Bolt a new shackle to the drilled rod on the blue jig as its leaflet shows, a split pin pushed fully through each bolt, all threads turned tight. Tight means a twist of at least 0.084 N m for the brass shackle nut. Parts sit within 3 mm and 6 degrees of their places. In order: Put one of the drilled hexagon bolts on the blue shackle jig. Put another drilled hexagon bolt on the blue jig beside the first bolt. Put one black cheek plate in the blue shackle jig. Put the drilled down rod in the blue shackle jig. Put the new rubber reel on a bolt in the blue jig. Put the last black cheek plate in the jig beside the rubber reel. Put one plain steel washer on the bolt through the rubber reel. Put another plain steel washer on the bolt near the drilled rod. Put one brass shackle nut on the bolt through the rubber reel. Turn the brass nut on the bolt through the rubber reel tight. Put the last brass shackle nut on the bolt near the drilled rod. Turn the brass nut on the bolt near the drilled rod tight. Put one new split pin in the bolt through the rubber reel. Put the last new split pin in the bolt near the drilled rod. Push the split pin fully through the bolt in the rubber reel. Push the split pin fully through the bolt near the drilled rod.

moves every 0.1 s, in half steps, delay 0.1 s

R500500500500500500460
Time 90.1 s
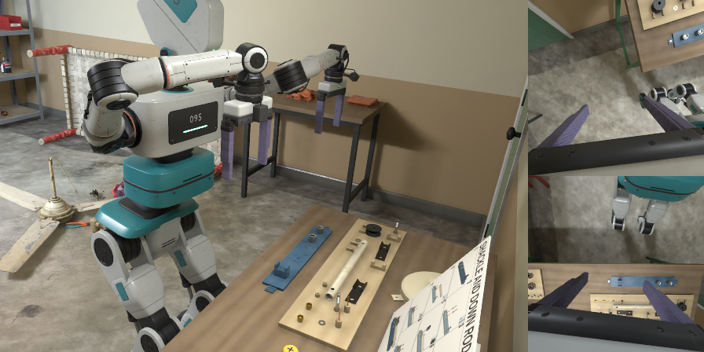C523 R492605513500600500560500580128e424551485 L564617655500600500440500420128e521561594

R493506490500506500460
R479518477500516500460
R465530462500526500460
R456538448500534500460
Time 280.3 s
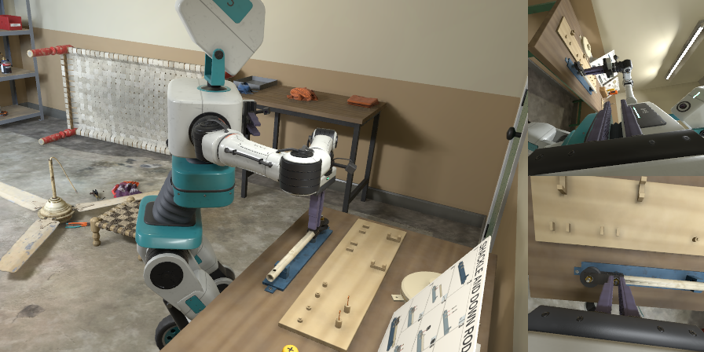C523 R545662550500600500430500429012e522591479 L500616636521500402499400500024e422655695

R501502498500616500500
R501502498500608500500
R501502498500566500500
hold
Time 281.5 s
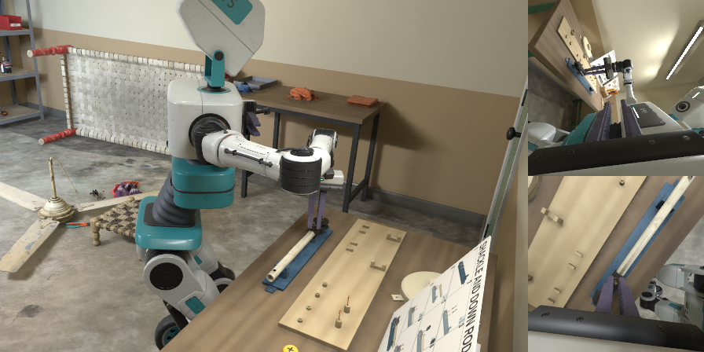C523 R545662550500600500400500505022e522590479 L500616636521500402499400500024e422656695

R502488501
R500492500
R498498499499500502479
hold
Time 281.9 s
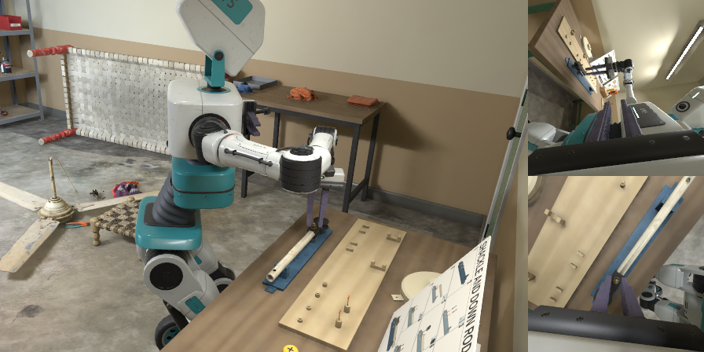C523 R545660550500600500400500505012e522590479 L500616636521500402499400500024e422656695

R500500500500500500500
hold
R502500501500496500500
R502500501500480500500
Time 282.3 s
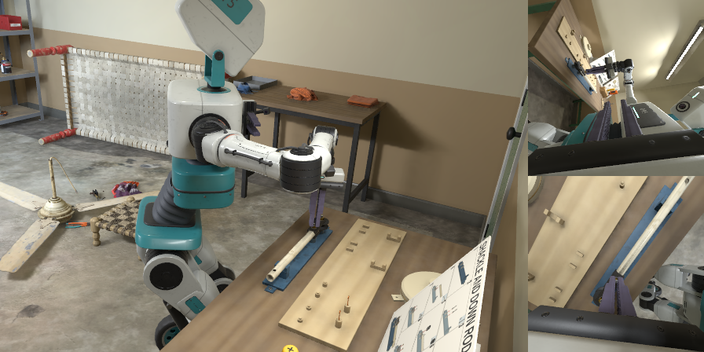C523 R545660550500600500400500504006e522590479 L500616636521500402499400499024e422656695

R500500500500464500500
R500500500500472500500
R500500500500490500515
hold
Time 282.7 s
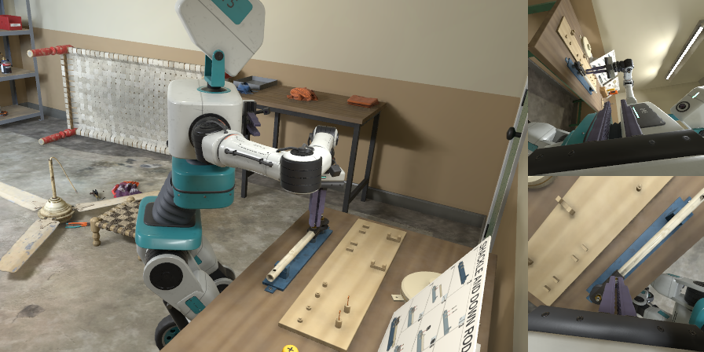C523 R545660550500600499401500486006e522590479 L500616636521500402499400499024e422656695

hold
hold
hold
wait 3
R500502500500452500500
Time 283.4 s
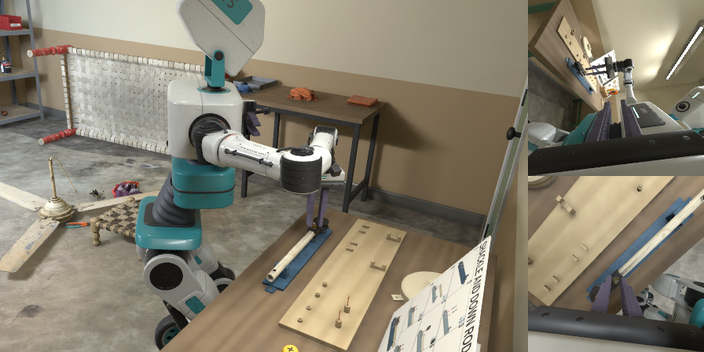C523 R545660550500600500401500486021e522590479 L500616636521500402499400499024e422656695

R500502500502402501500e498496499
R500504500502386501500
R500502500501386498500
R500502500501386498500
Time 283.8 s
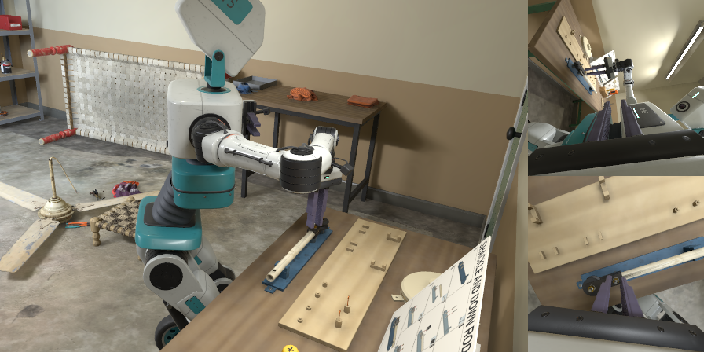C523 R545661550500600500432500426021e522590479 L500616636521500402499400500024e422656695

R500504500500386500500
R500504500500384500500e500500500
R500502500500384500500
R500502500500386500500
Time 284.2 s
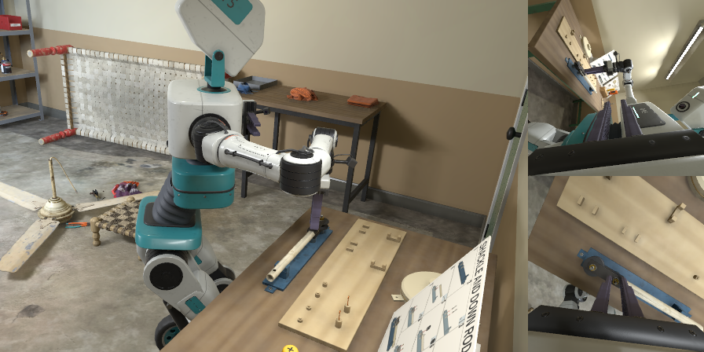C523 R545662550500600500513500401021e522591479 L500616636521500402499400499024e422656695

R500504500502386501500
R500502500502386501500e498498499
R500500500500386500500
R500500500500386500500
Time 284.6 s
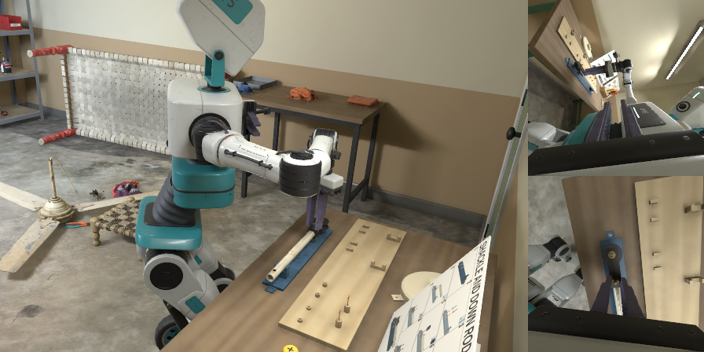C523 R545662550500600500584500446021e522591479 L500616636521500402499400499024e422656695

R500500500500384500500
R500500500500384500500e500496500
R500500500500386500500
R500500500500386500500
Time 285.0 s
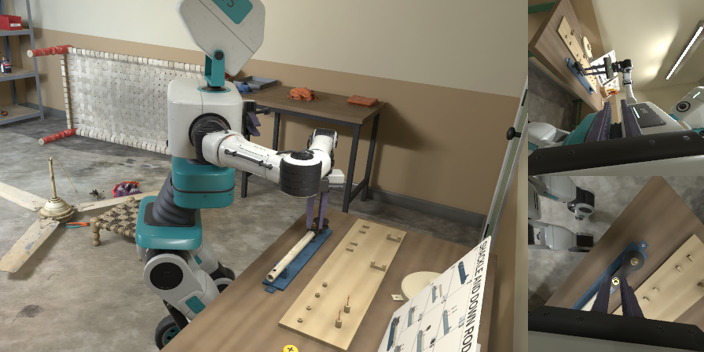C523 R545662550500600500595500530021e522592479 L500616636521500402499400500024e422656695

R500500500500386500500
R500500500500386500500
R500500500500386500500e500498500
R500500500499386502500
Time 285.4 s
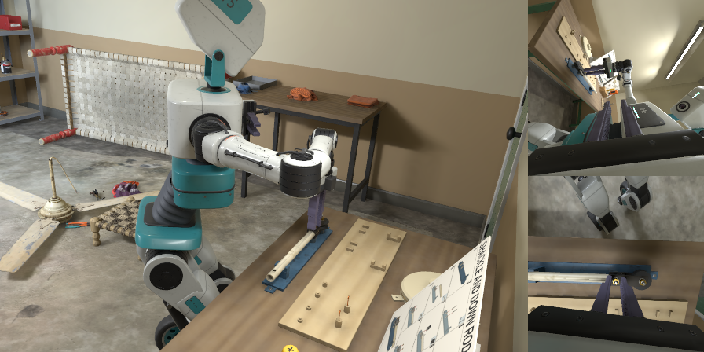C523 R545662550500600500539500592021e522592479 L500616636521500402499400499024e422656695

R500500500499384502500
R500502500500384500500e500502500
R500500500502394501479
R500498500500434500500
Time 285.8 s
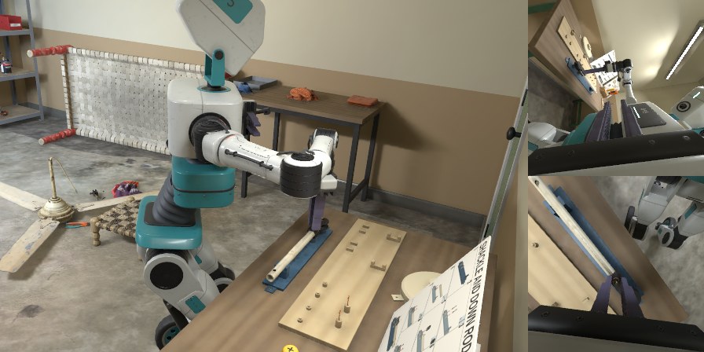C523 R545662550500600500454500589021e522593479 L500616636521500402499400500024e422656695

hold
hold
R500500500500500500500
hold
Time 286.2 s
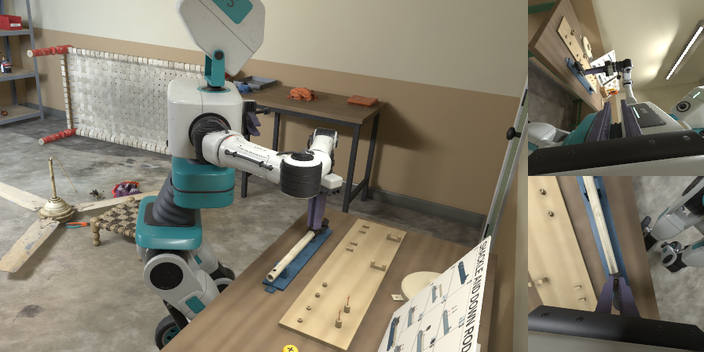C523 R545662550500600500438500579012e522593479 L500616636521500402499400499024e422656695

R500502500500508500500
R500502500500546500500
R500504500500588500500e499498497
R500504500500608500500 Le497500501
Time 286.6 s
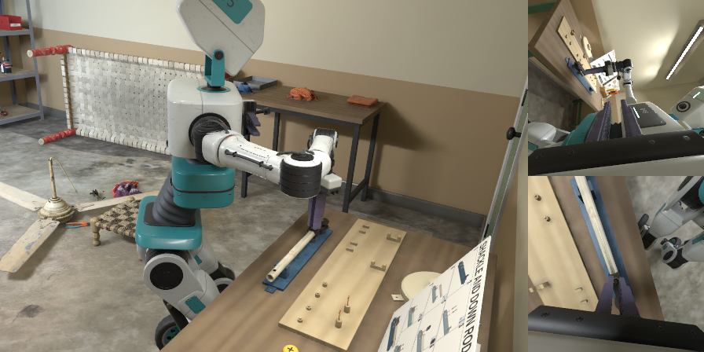C523 R545662550500600500459500591012e522592479 L500616636521500402499400499024e422655695

R500504500500610500500e498494499
R500504500500610500500
R500504500500612500500
R501504498500612500500
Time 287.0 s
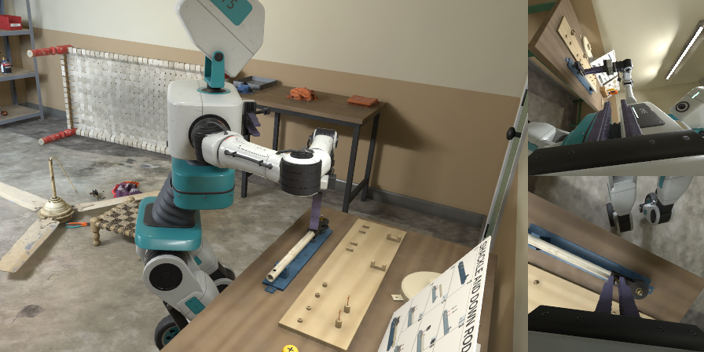C523 R545662550500600500540500592012e522592479 L500616636521500402499400499024e422656696

R501504498500610500500
R500504500500610500500e499500497
R500504500500612500500
R501504498500612500500
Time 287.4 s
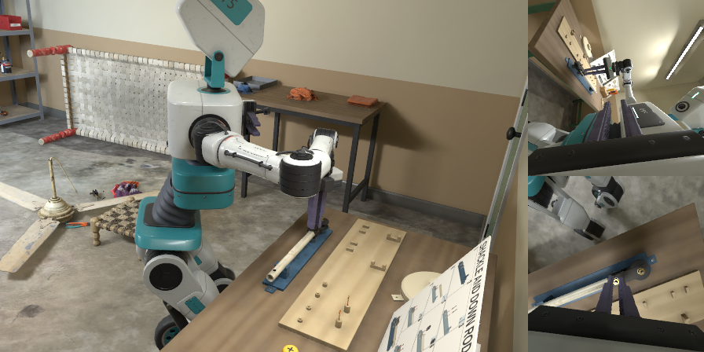C523 R545662550500600500595500531012e522592479 L500616636521500402499400500024e422656695

R501504498500610500500e498498499
R501504498498610499500
R501504498498612499500
R501504498500612500500
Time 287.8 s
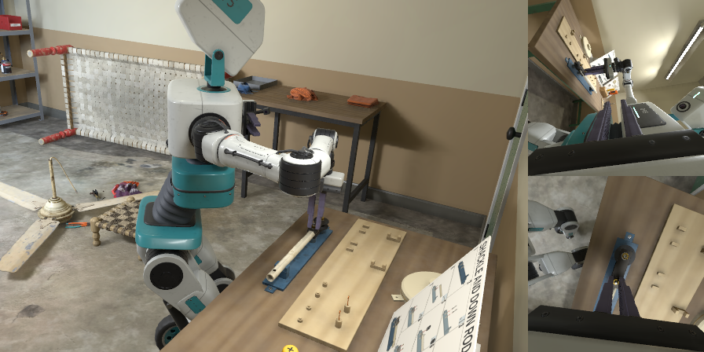C523 R545662550500600500586500450012e522592479 L500616636521500402499400500024e422656695

R501504498500610500500e499494502
R501504498498610499500
R500504500498610499500
R501504498500610500500
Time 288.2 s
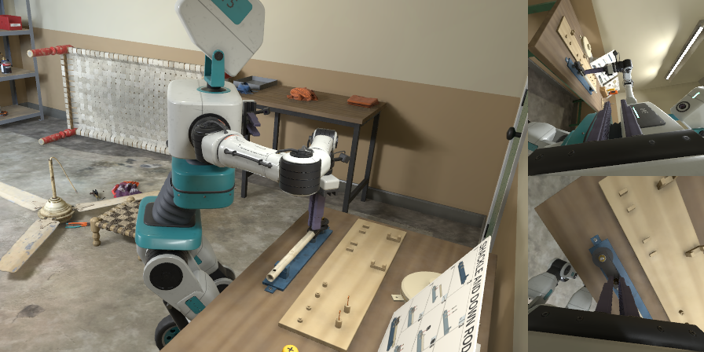C523 R545662550500600500520500402012e522591479 L500616636521500402499400500024e422656696

R501504498500610500500
R501504498500612500500e501494504
R501504498497606501500
R501504498499576502500
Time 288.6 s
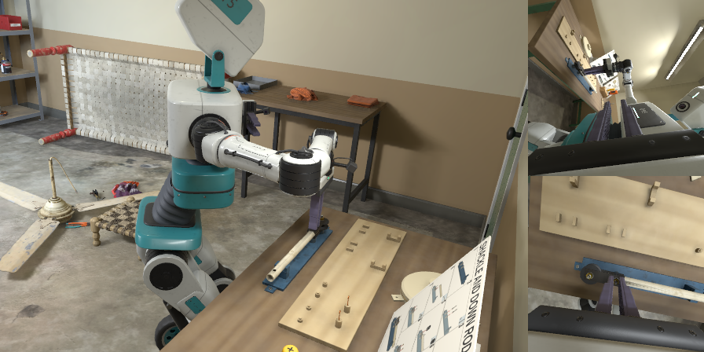C523 R545662550500600500441500419012e522591479 L500616636521500402499400500024e422657696

R501504498500544500500
R500504500498524499500
R500504500498516499500
hold
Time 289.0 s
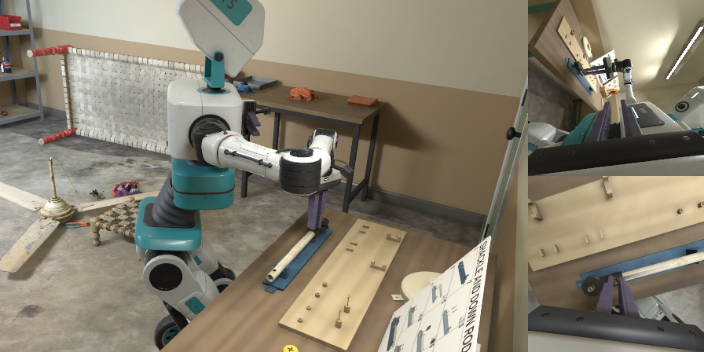C523 R545662550500600500418500442012e522591479 L500616636521500402499400499024e422656696

hold
R501504498500510500500
R501504498500522500500
R501504498500526500500
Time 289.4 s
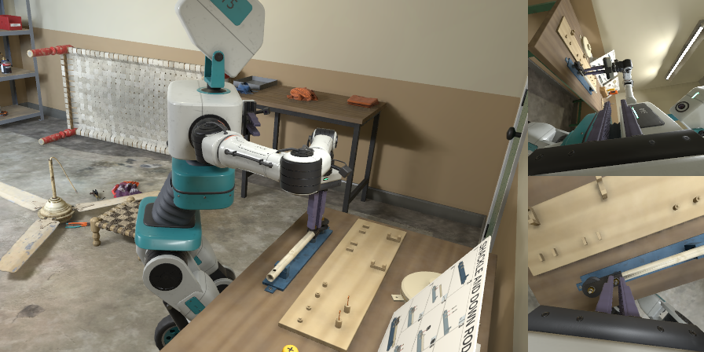C523 R545662550500600500414500449012e522591479 L500616636521500402499400500024e422656696

R501504498500526500500
R500504500500522500500
R500504500500516500500
R501504498500508500500
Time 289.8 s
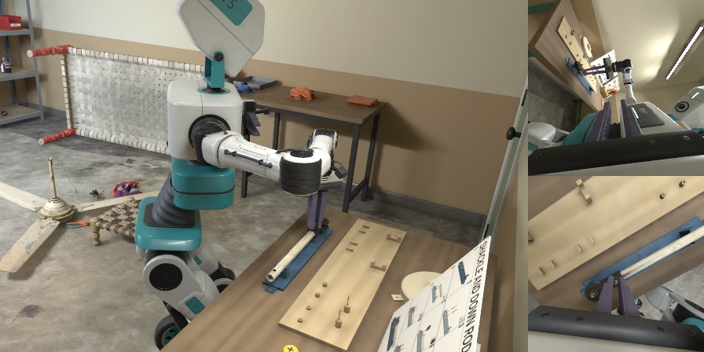C523 R545662550500600500407500464012e522591479 L500616636521500402499400500024e422656696

hold
hold
R501502498500496500500
R500500500500494500512
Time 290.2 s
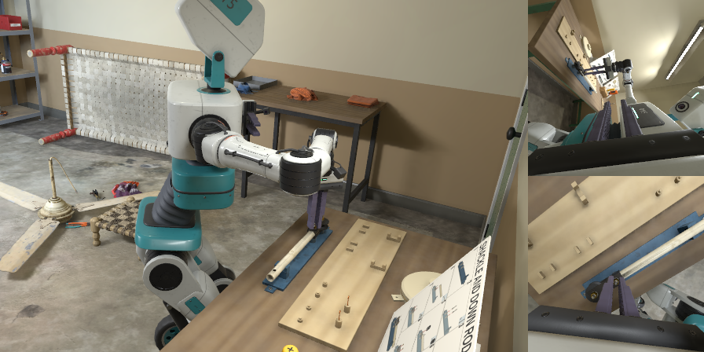C523 R545662550500600500406500466012e522591479 L500616636521500402499400500024e422656696

R500500500500494500500
hold
hold
hold
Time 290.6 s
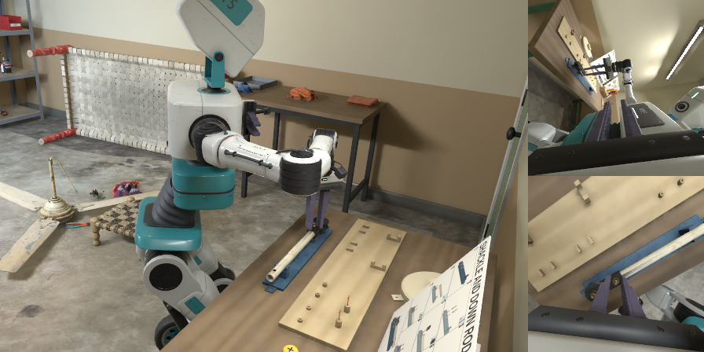C523 R545662550500600500407500463024e522591479 L500616636521500402499400500024e422656696

hold
R500478500
R501460498498494499500
R503460491494464494500
R504470482491432489500e492486493
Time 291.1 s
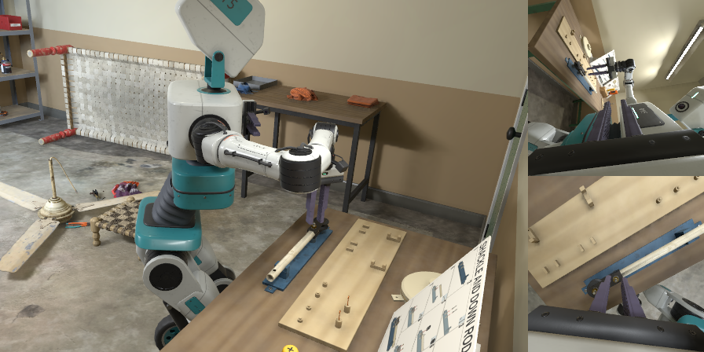C523 R545656549502600498412501453024e522589479 L500616636521500402499400500024e422656696

R503480465486414487500e481488483
R505484449482408485500e467494474
R506488432479406488500e450504462
R507490418474406491500
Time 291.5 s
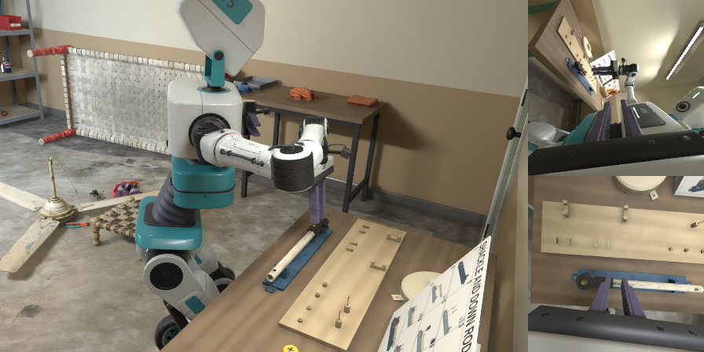C523 R546652539516598491462498408024e514588473 L500616636521500402499400500024e422656695

R505492406469406492500
R505494398467408493500
R505496398465414497500
R505498398465418498500
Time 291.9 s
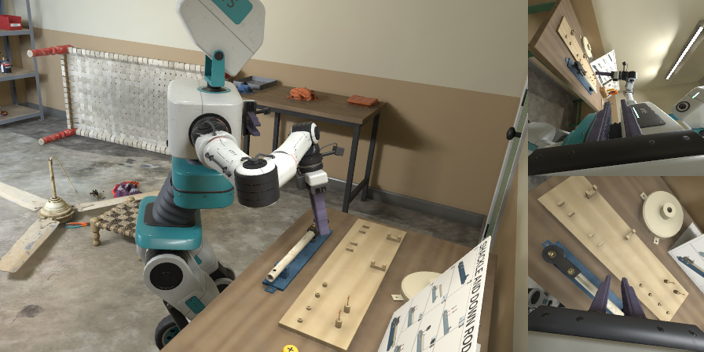C523 R547650517530594484528475407024e493594462 L500616636521500402499400500024e422656695

R506498396462420500500
R505500394460420501500
R503502393455420502500
R503502391451420502500
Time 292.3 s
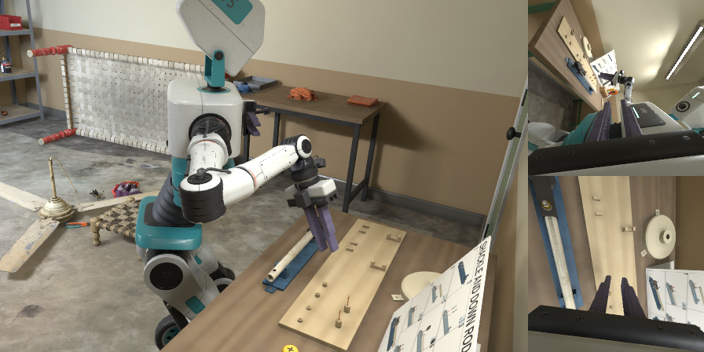C523 R548651494541588478573453450024e465600458 L500616636521500402499400500024e422656695

R505504394448420503500
R503506398444420504500
R503506404439422506500
R504508415435424510500e435480524
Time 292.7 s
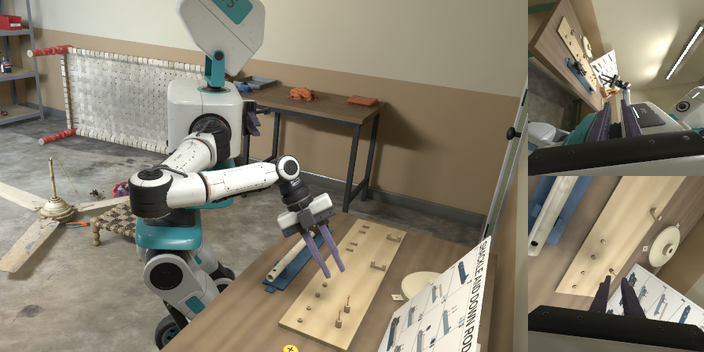C523 R548652471554579470584451521024e443598463 L500616636521500402499400499024e422656695

R506512428435426511500e449480519
R505512442433430511500
R504514459435438511500
R501518479446450511500e485488507
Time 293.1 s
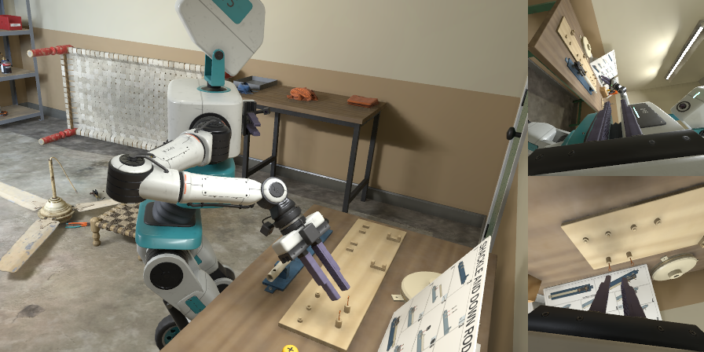C523 R549654458564568464560484578024e434592467 L500616636521500402499400499024e422656695

R501516492463466509500e488504504
R501506496482484502500
hold
hold
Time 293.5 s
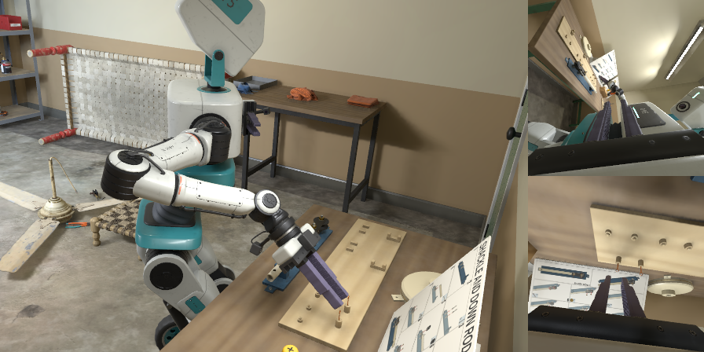C523 R549656457568564463547500588024e433593467 L500616636521500402499400499024e422656695

hold
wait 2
R502512501500502500500
R503522499500504500500
R501528498
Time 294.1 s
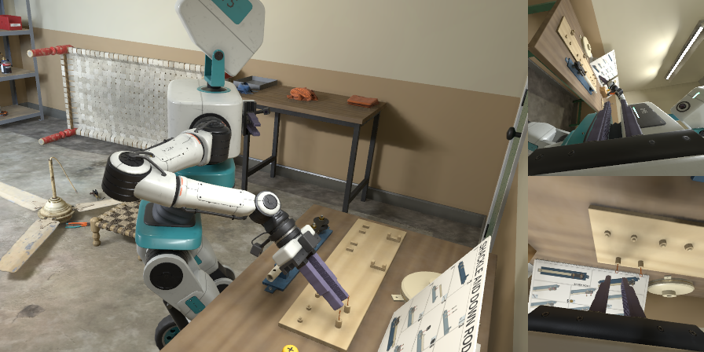C523 R550659457567564463549500587024e434594467 L500616636521500402499400499024e422656695

R500526500
R499522502
R500516500
R500508500
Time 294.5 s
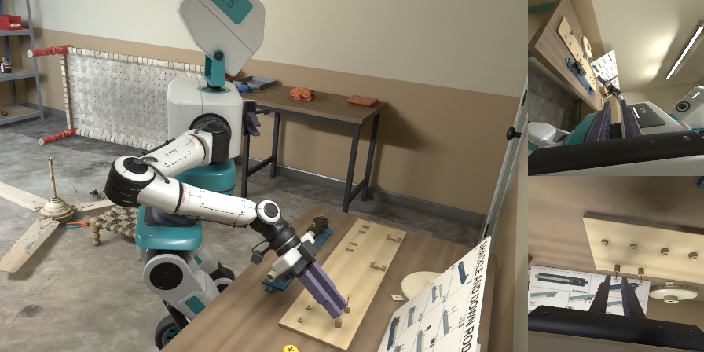C523 R550664457567564462549500587024e435596466 L500616636521500402499400499024e422656695

hold
hold
R500500500502500501476
hold
hold
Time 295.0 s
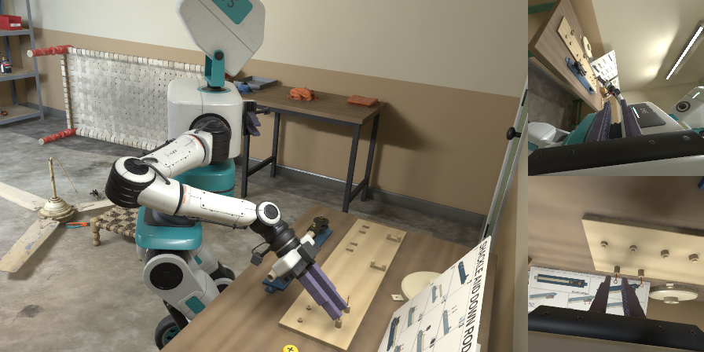C523 R550664457567564463549500587024e435596466 L500616636521500402499400499024e422656695

hold
hold
hold
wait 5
R500484500
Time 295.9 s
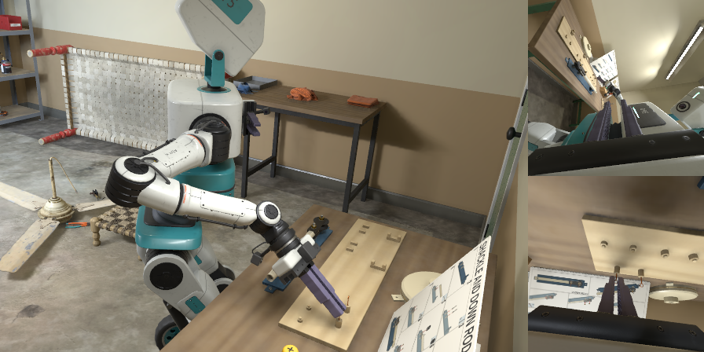C523 R550664457567565463549499587007e435596466 L500616636521500402499400499024e422656695

R503466499503504499500
R514460503517518493500
R532462513535534484500e523530489
R548468538551548475500
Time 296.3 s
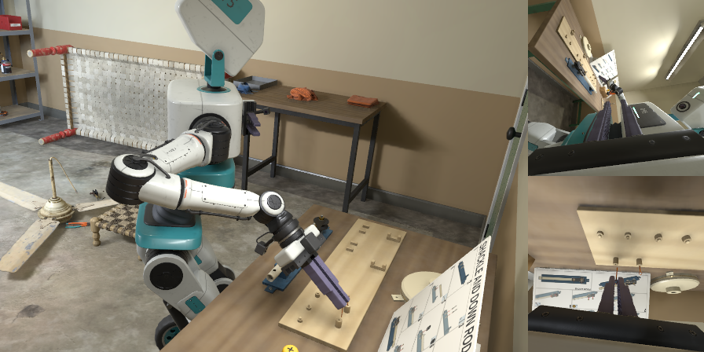C523 R553656458566566463560485579007e437597465 L500616636521500402499400500024e422656695

R558476566558558471500
R557482592558558473500
R554484603553554476500
R545488609548548478500
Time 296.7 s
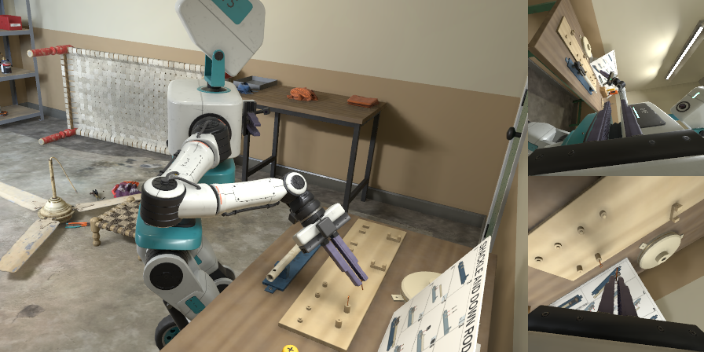C523 R565652476564568463577446533007e460603459 L500616636521500402499400499024e422656695

R540492611543544479500
R537492614541542480500
R534494615540542482500
R533496615540542482500e646454550
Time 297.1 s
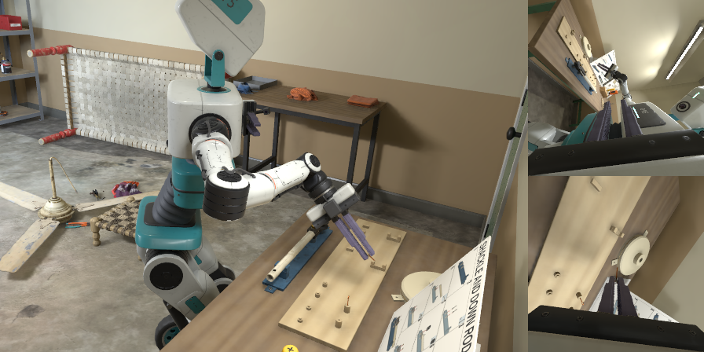C523 R574650501562570464571431488007e492595461 L500616636521500402499400499024e422656695

R530496616538540481500
R528494615537540483500
R526498617537540483500
R525500618537540483500
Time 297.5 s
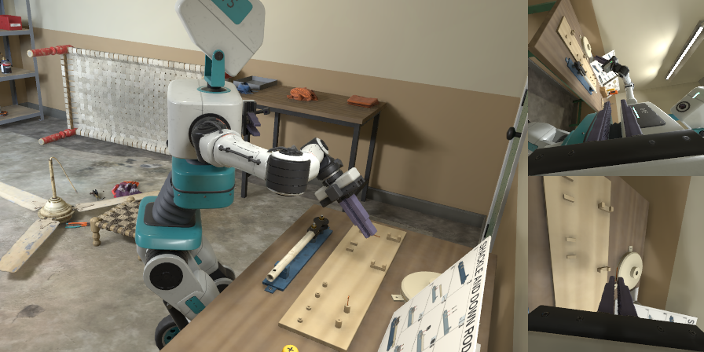C523 R580649526561571464552431449007e521588478 L500616636521500402499400499024e422656695

R522500620538540481500e589498604
R520502619540544482500e575504602
R521502617543546481500e563516606
R519506617543550479500e552508607
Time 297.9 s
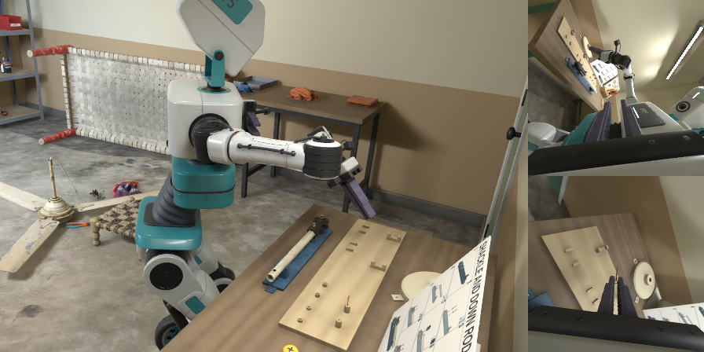C523 R586649552559573466520446418007e539590501 L500616636521500402499400499024e422656695

R515508611546552478500e539494608
R512508599546554478500e526490596
R508510583546554478500e517500580
R503514560548556478500e510502558
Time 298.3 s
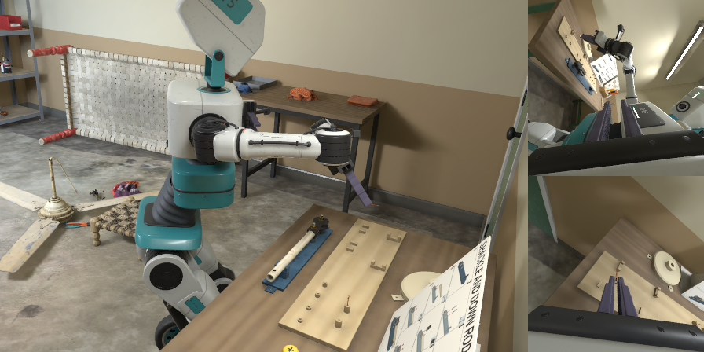C523 R588651574557575466475476406007e546589522 L500616636521500402499400499024e422656696

R502516539545556480500e505510534
R500510519530536487500
hold
hold
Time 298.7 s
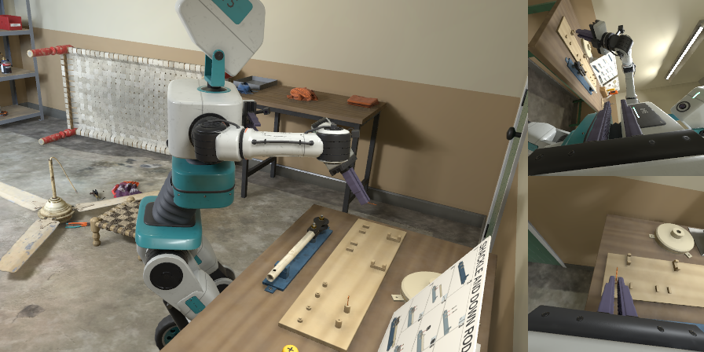C523 R588654579556576468450500414007e547591527 L500616636521500402499400499024e422656695

hold
B499500500
B492500500
B480500500
B466500500
